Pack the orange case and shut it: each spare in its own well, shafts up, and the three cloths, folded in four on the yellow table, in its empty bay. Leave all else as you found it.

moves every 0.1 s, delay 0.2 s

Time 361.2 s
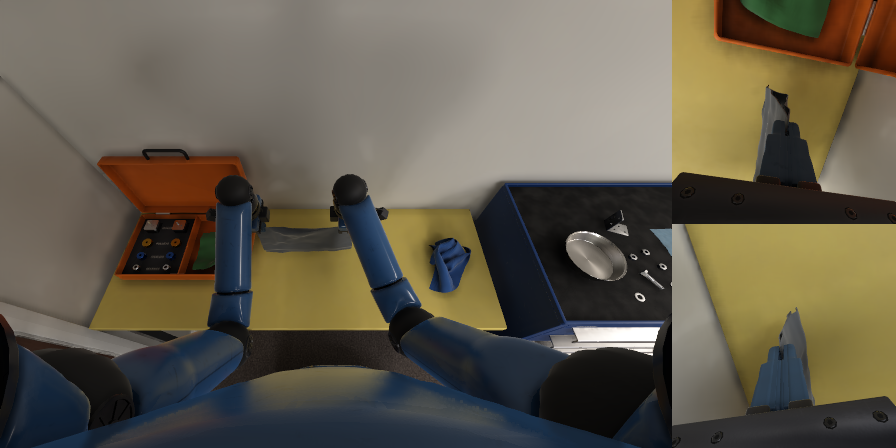C557 R510678363500598520502520402003e541646282 L446678363500598520499480598002e448649276 E500557

hold
hold
hold
hold
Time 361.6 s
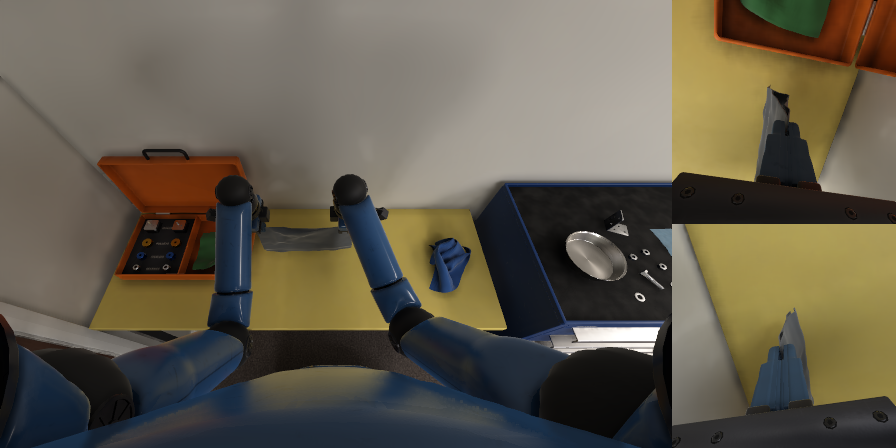C557 R510678363500598520502520402003e541646282 L446678363500598520499480598002e448649276 E500557

hold
hold
hold
hold
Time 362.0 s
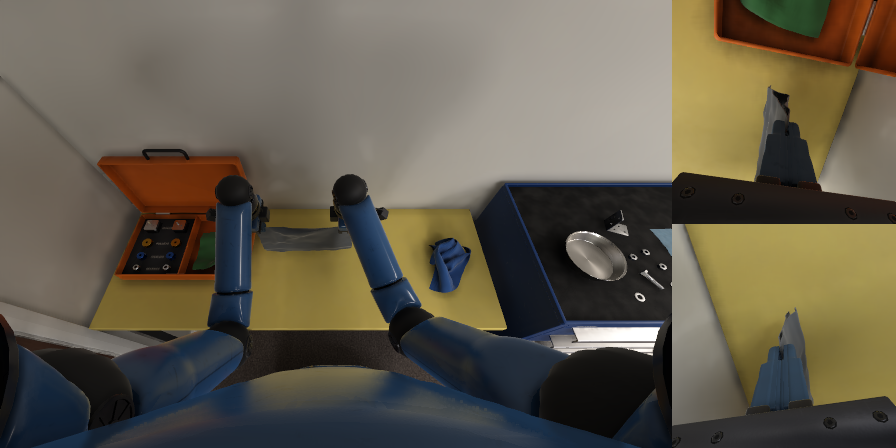C557 R510678363500598520502520402003e541646282 L446678363500598520499480598002e448649276 E500557

R500497517 L500497517
R500496528 L500496527
R500499502 L500499502
R500503474 L500503474
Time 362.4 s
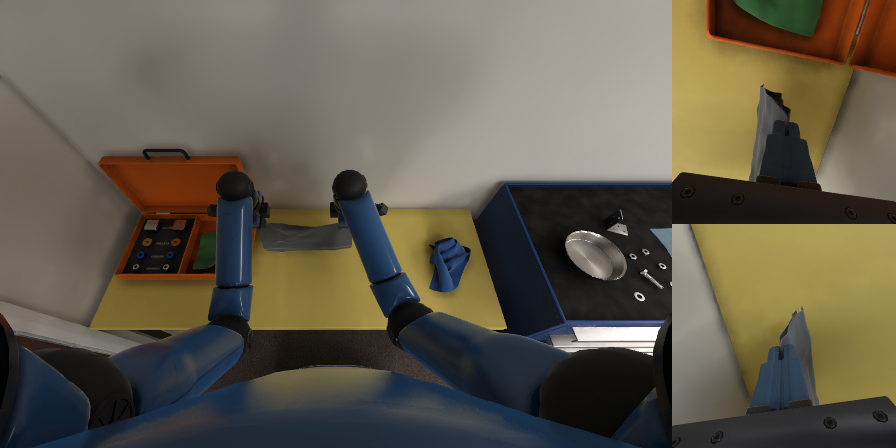C557 R510677369500598520502520402003e540645286 L446677368500598520499480598002e448648280 E500557

R500499489 L500499489
R500494517 L500494517
R500499509 L500499510
R500506487 L500506488
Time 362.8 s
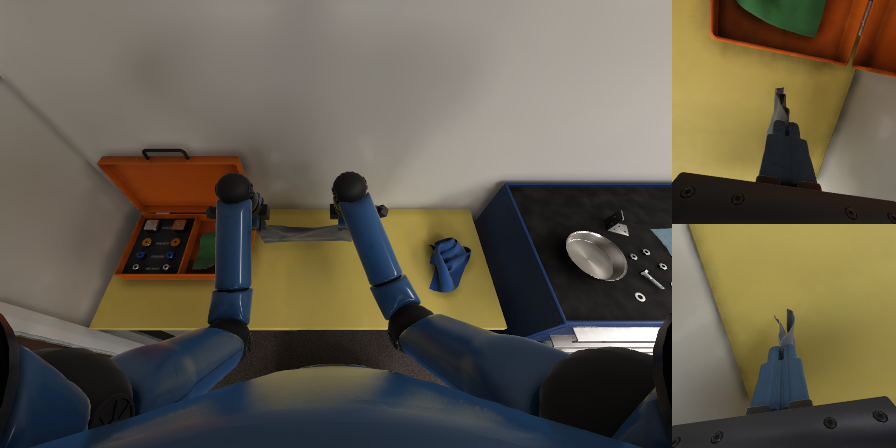C557 R510677367500598520502520402003e541645285 L446677366500598521499479598002e448649278 E500557

R500504484 L500504484
L500499491
hold
R501500499
